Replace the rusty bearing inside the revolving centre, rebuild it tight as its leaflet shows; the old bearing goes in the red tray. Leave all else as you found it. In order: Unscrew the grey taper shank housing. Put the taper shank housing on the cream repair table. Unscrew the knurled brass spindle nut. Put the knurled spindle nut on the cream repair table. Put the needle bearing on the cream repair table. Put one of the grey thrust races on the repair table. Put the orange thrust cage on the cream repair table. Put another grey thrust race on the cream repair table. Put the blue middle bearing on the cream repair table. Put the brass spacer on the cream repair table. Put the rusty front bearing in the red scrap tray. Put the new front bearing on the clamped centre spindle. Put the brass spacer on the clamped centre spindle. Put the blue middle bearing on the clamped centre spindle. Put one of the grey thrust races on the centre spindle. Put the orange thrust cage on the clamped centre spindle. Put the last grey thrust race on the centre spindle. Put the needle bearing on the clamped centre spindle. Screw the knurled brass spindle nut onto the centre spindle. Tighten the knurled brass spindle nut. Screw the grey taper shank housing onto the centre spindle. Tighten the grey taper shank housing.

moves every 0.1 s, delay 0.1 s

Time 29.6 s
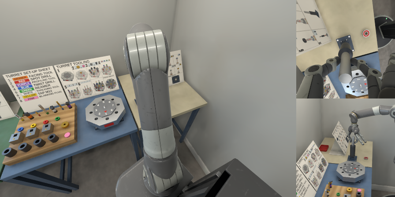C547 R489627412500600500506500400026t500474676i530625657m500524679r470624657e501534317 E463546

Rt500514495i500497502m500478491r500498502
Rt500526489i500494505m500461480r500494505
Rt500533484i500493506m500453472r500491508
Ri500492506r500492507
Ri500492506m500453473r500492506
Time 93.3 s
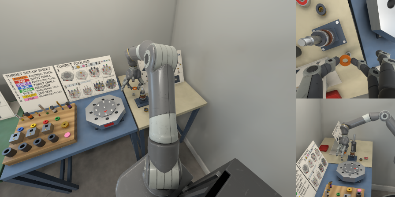C547 R471659428497600499400497499031t500471675i530597676m500525678r470595676e512552344 E463546

R493537508
R498526503
R499516500
R499509500501500500500
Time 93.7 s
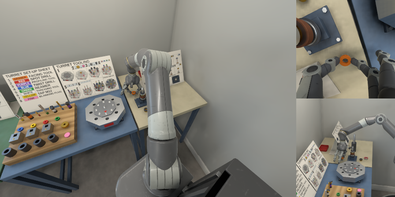C547 R468673431496600500400496503031t500471675i530597676m500525678r470595676e509560351 E463546

R500503500
hold
hold
hold
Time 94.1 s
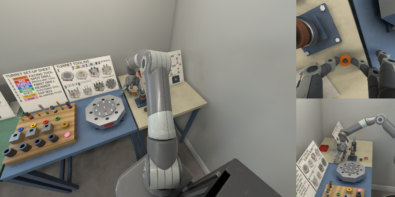C547 R468675431496600500400496503031t500471675i530597676m500525678r470595676e509561352 E463546

Rt500504499m500494498
R500499500t500499500m500499500
R500498500t500498500m500501500
R500496500t500497500m500502500
R500490500t500497500m500503500
R501482499
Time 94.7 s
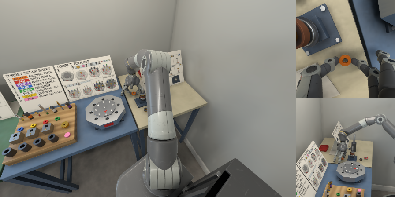C547 R468674431496600500400496503035t500468676i530597676m500527678r470595676e509560351 E463546

R505470495t500499500i500510494m500503500r500511494
R510460490500499500500i500517490r500519489
R517457483500493500500i500516490m500502500r500520488
R523461477499486500500i500516489r500518488
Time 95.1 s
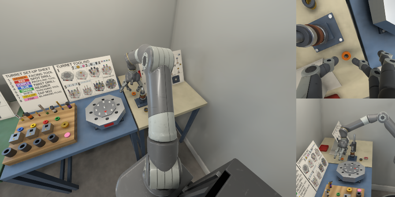C547 R471662429496600501400496502040t500467676i530605671m500530678r470604672e511554346 E463546

R528466473499484500500i500512490r500512491e521474471
R530471472500484500500i500509493r500508494
R527480474499485499500i500505496r500504496
R520490479499487499500r500502498
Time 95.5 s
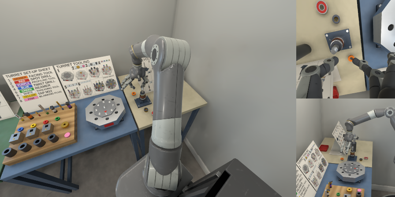C547 R482646419496600501402496480041t500467676i530622659m500531678r470622659e519542332 E463546

R514505486499493500500i500501499r500501499
R510516491499498500500
R505519496
R500517499
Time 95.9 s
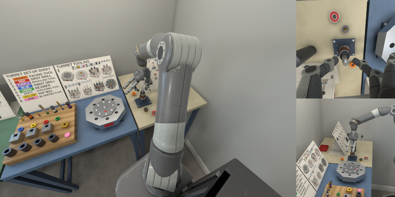C547 R489647412496600500405496469041t500467676i530624658m500531678r470625657e522538327 E463546

R499510500
hold
hold
hold
